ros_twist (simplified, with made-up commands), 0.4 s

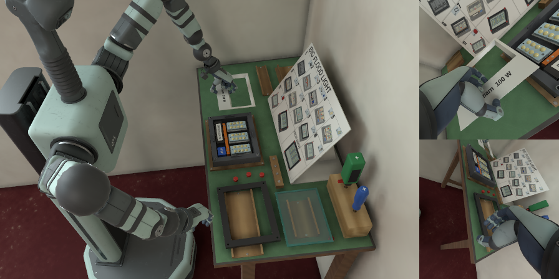R 377 -199 893, 0 0 -100, 62 79 0, 25, tips 13 21 104, 18 58 105, 4 58 106, -10 59 103. L 409 390 854, -16 -19 -97, -96 -19 20, 29, tips 13 -11 91, 13 -68 92, 5 -38 54, -8 -35 49. Base. Camera 536 -674 1869, -12 63 -77, 99 9 -8

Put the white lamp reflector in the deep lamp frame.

right_twist: {linear: {x: 0.000, y: -0.001, z: 0.000}, angular: {x: 0.00, y: 0.00, z: 0.00}}
right_gripper: {position: 0.025}
right_thumb: {thumb_x: 0.000, thumb_y: 0.000, thumb_z: 0.000}
right_index: {index_x: 0.000, index_y: 0.000, index_z: 0.000}
right_middle: {middle_x: 0.000, middle_y: 0.000, middle_z: 0.000}
right_ring: {ring_x: 0.000, ring_y: 0.000, ring_z: 0.000}
left_twist: {linear: {x: 0.007, y: -0.219, z: 0.012}, angular: {x: -0.01, y: 0.04, z: -0.01}}
left_gripper: {position: 0.014}
left_thumb: {thumb_x: 0.000, thumb_y: 0.000, thumb_z: 0.000}
left_index: {index_x: 0.000, index_y: 0.000, index_z: 0.000}
left_middle: {middle_x: 0.000, middle_y: 0.000, middle_z: 0.000}
left_ring: {ring_x: 0.000, ring_y: 0.000, ring_z: 0.000}
cmd_vel: {linear: {x: 0.000, y: 0.000}, angular: {z: 0.000}}
